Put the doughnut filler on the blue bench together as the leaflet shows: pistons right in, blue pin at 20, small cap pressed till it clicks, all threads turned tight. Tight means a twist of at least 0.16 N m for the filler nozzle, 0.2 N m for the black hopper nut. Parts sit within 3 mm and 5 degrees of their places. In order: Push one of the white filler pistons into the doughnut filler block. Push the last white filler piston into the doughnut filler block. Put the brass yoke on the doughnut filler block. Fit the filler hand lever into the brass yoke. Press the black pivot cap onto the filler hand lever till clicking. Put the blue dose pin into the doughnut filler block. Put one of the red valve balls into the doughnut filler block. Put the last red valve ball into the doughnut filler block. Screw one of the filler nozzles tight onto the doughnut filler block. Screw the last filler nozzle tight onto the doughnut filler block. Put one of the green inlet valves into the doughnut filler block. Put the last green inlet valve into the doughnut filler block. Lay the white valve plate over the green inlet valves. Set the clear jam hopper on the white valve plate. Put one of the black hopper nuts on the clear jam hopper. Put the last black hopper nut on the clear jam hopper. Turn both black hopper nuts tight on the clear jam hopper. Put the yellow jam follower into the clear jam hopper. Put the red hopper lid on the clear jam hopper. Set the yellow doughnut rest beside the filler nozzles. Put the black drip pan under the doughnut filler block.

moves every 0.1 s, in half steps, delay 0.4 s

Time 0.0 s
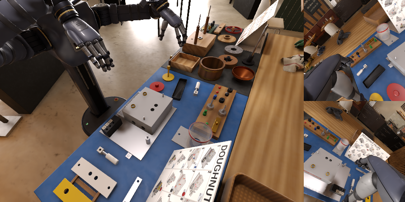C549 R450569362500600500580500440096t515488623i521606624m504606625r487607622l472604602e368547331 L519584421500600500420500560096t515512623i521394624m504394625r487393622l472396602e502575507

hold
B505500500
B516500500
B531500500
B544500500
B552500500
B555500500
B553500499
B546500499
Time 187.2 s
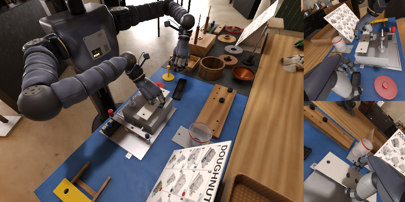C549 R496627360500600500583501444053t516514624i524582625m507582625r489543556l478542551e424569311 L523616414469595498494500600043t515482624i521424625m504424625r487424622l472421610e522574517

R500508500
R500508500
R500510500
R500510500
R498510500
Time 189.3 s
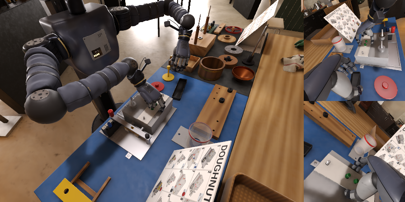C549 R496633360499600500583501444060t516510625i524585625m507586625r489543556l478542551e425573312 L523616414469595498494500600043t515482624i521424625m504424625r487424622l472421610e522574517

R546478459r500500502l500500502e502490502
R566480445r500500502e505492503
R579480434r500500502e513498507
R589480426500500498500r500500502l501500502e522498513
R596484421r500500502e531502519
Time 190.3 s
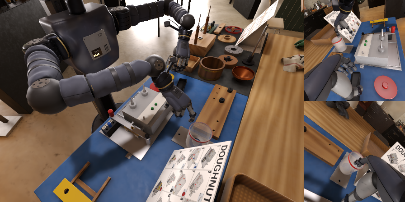C549 R524619337498600501583502444096t515490624i523604625m507604625r490540565l479539559e430566315 L523616414469595498494500600043t515482624i521424625m504424625r487424622l472421610e522574517

R528522476498500498500
R513532489
R503534497
R500522502
hold
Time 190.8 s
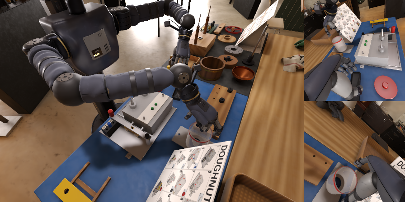C549 R541619322499600501582501443096t515490624i523604625m507604625r490540566l479539560e441569323 L523616414469595498494500600043t515482624i521424625m504424625r487424622l472421610e522574517

R500500500
hold
R500502500
R500512500
R498524500
R498530500e500510500
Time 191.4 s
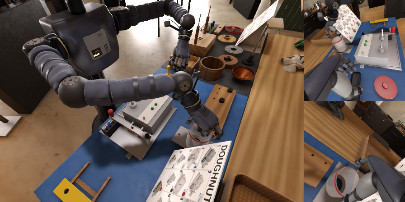C549 R543624322500600500582500443096t515490624i523604625m507604625r490540566l479539560e442572324 L523616414469595498494500600043t515482624i521424625m504424625r487424622l472421610e522574517

R500530500500502498500e500510500
R500524500e502508500
R500518502
R500508500
Rt500502501i500495501m500496500
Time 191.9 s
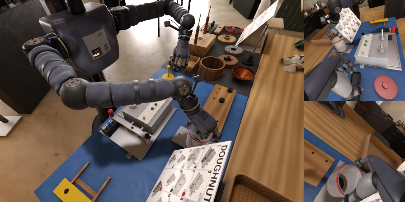C549 R542629321500600500582500443096t515490624i523604625m507604625r490540566l479539560e442574324 L523616414469595498494500600043t515482624i521424625m504424625r487424622l472421610e522574517

R498502500i500488501m500488500
Ri500496501m500488500
R500504500t500505501i500501500m499500500
Rt500515503i500498501m500499500r500500498l500501498
Rt500524504i499489502m500494500r500500497l501500497
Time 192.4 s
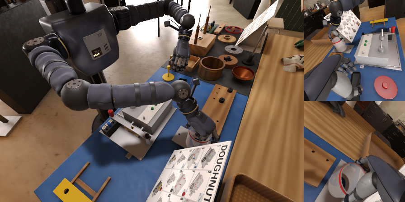C549 R543633322501600500582500442096t515489624i523601626m507601625r490540566l479539560e442576324 L523616414469595498494500600043t515482624i521424625m504424625r487424622l472421610e522574517

Rt500524503i499486502m500490500r500500497l501500497
Rt500524502i499484501m500487499r500500497l501501497
Rr500500497l501500498
R500502498r500500497l500500498
R500498498i499488501m500488500r500500497l500500498
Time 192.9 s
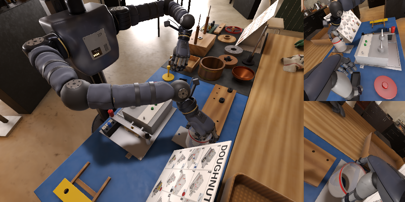C549 R542633322501600500582500442087t516495625i523599626m506596625r490540564l479539557e442576324 L523616415469595498495500600043t515482624i521424625m504424625r487424622l472421610e522574517

R500486498500498500500
R500472500500494500500r500501497l500501498
R495454505498486498500
R487438511498474498500
R478426518500464500500r500501499l500501499
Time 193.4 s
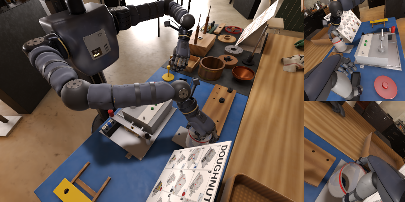C549 R542633322500600500582500442084t516497625i523596626m506596625r490540559l479540554e442576324 L523616414469595498494500600043t515482624i521424625m504424625r487424622l472421610e522574517

R468422524502456500500
R462420530500450500500e458470470
R457420535500446500500r499501499e463468475
R452424540502444500500
R445436545502442502500
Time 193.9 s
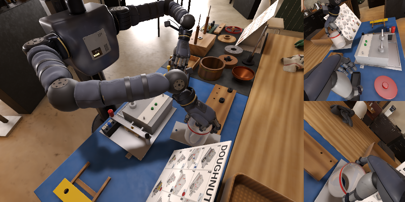C549 R539618325500600500593500463084t515497625i523596626m506596625r490541557l478541551e437571320 L523616414469595498495500600043t515482624i521424625m504424625r487424622l472421610e522574517

R439452552500442500500
R432470556502442500500
R427486559502442502500
R427496561502442502500e472512486
R429498560502446502500e478508489
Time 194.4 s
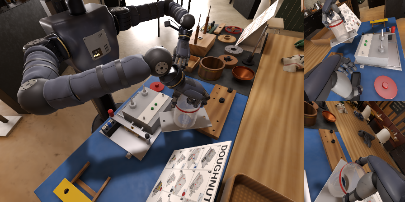C549 R526599335500600499599500515084t515497625i523596626m506596625r490542556l478542551e427565313 L523616414469595498494500600043t515482624i521424625m504424625r487424622l472421610e522574517

R432498556502450500500e480514489
R439502552502456500500e485516493
R447506543502462502500e491510496
R464520531502470502500
R482528518502478502500
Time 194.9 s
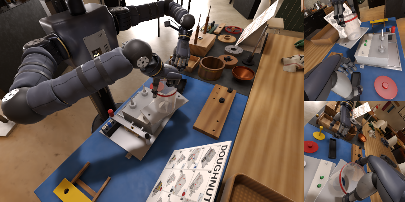C549 R507597351501600499578500563084t515497625i523596626m506596625r490542556l478542551e418567308 L523616414469595498494500600043t515482624i521424625m504424625r487424622l472421610e522574517

R490532506500488502500
R498528502
R500514502500498500500
hold
Rt500521502r500501500
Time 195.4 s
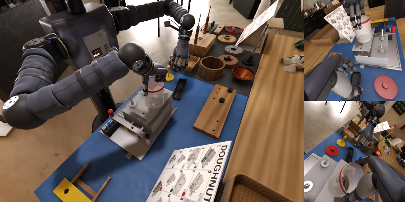C549 R496602360500600500556500583084t515497625i523596626m506596625r490542556l478542551e415572307 L523616414469595498495500600043t515482624i521424625m504424625r487424622l472421610e522574517

R498498500
hold
R500500500500502500500
R500502502498504498500
R498504502
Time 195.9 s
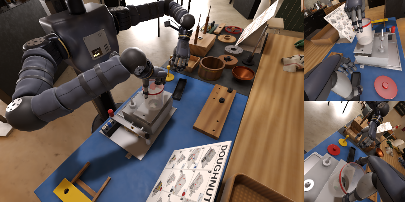C549 R496605360500600500555500584084t515497625i523596626m506596625r490543556l478542551e415574307 L523616414469595498494500600043t515482624i521424625m504424625r487424622l472421610e522574517

R498506500
R500508500
R500508500
R500506502
R498506502
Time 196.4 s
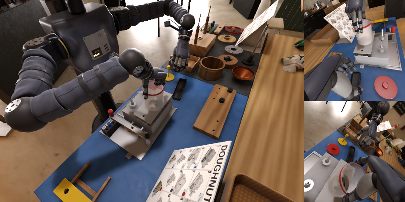C549 R496606360501600499556500583084t515497625i523596626m506596625r490543556l478542551e415574307 L523616414469595498494500600043t515482624i521424625m504424625r487424622l472421610e522574517

R498508500
R500508500
R500506500
R500508502
hold
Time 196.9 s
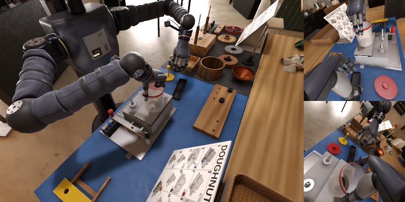C549 R496609360501600499556500583084t515497625i523596626m506596625r490543556l478542551e414576306 L523616414469595498494500600043t515482624i521424625m504424625r487424622l472421610e522574517

R500498500
hold
hold
hold
hold
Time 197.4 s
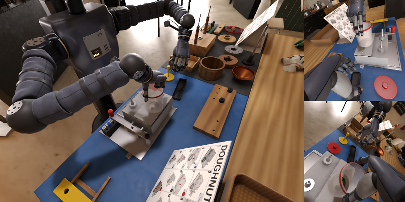C549 R496609360501600499556500583084t515496625i523596626m506595626r490543556l478542551e414577306 L523616414469595498495500600043t515482624i521424625m504424625r487424622l472421610e522574517

hold
hold
Rt501520502i499487501 Lt500502501i500497501m500499500
Lt499510502i501489502m501492501r501508498l501504499
Lt500520501i502478501m501482502r501525482l504522493
Lt500524498i502477498m502475500r502535458l506536477
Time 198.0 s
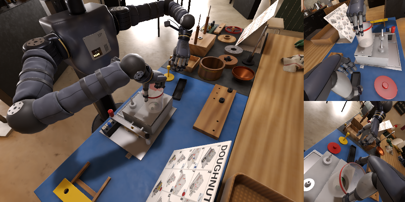C549 R496610360501600499556500583084t515496625i523596626m506595626r490543556l478542551e414577306 L523616414469595498494500600043t515482624i521424625m504424625r487424622l472421610e522574517

Lt500519496i501485497m502478498r502524453l505533457
Lt500511497i501492497r501508467l502515460
Li500496499l500502477
Lm500499500r500500495l500500495
Ll501500498
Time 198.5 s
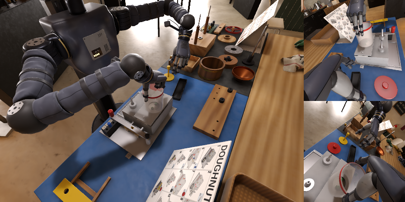C549 R496610360501600499556500583084t515496625i523596626m506595626r490543556l478542551e414577306 L523616414469595498494500600089t515505625i523400626m505402627r489457590l478454593e522574517

hold
hold
Rt500511502i500493501m500493500 L513502497500498498500t500486502i500507501m500508500
Rt500501500i500499500m500499500 L530506494501496494500t500482502i500512501m500512500
Rt500499500i500501500m500501500 L545508492500494492500t500484501i500513500m500512500
Rt500498500i500503500m500503500 L558510488500492490500t500488500i500511500m500512500
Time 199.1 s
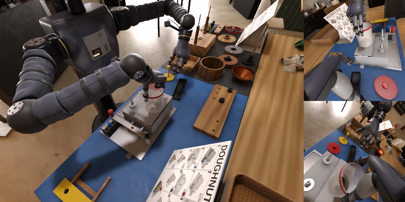C549 R496610360501600499556500583084t515496625i523596626m506595626r490543556l478542551e414577306 L523616414469595498494500600096t515512623i523394624m506394625r490460566l479462561e522574517

Rt500497500m500504500 L575514484501490486500t500487500i500512500m500512500
R500498500t500497499i499502501m500506500r500499502l500499501 L588518481502488482500t500487500i500512500m500512500
Rt500497499i500503500m500505500 L601520478502486480500t500495500i500512500m500512500
R500498500i500503499r500498506l501498505 L608522477505484479500t500498500i500505500m500510500e519496459
R500494500i500502500r500499504l501499504 L612522476505482477500t500498500i500505500m500505500e518496455
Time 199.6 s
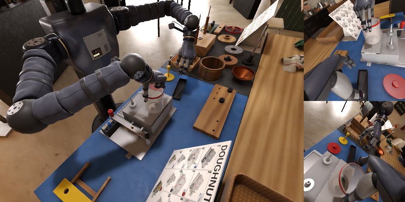C549 R496609360501600499556500583090t516493624i524598625m506597626r490543556l478542551e414577306 L533618412474597497490500600069t515493625i523410625m506408625r490460566l479461560e524574514

R498486498t500501500i500503499 L612520474506482475500m500503500e520500447
R498478498r500500502l500500502 L610522474506482475500t500499500i500501500e519500445
R498474500i500501500 L610524476506482475500t500492498i500504499m500505499r500499498l500499498
R500466502500502500500r500500502l500500502 L608522477507484477500t500497500i500501500m500501500r501500500l500499499
R500460500502504502500r500500502 L599522479507486479500t500501500m500499500
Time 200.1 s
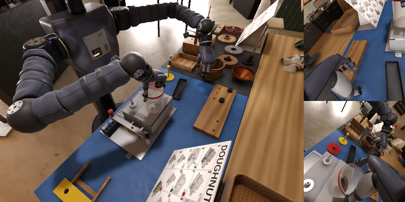C549 R496608360501600499556500583096t515489623i524602626m506603626r490541561l479539555e415576307 L562624407493600498476500597043t515482625i523424625m506425625r490460566l479461560e529575503

R495462487502510502500r500500502l500500502 L584522480506488483500t500503501r500500501
R486470470503516503500 L569522483505490485500
R477482450505522505500r500499501l501500501 L548526488505492487500
R468490433505528507500 L528532492504494491500
R460496415508536508500e426494481 L513534497501496494500
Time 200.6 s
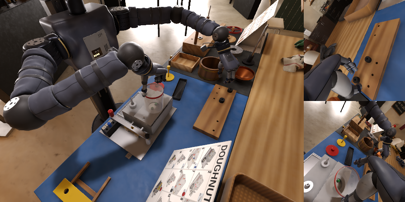C549 R496600360500600499558500582096t516490624i524604625m506603626r490541564l478539558e415572307 L592630400513599505462500592036t515478624i523427625m506428625r490460566l479461559e534577486

R455500402510542508500 L504530499e499508494
R450500392513548507500 L500516500
R445504387513552507500
R445520387513554507500
R450534392515552505500
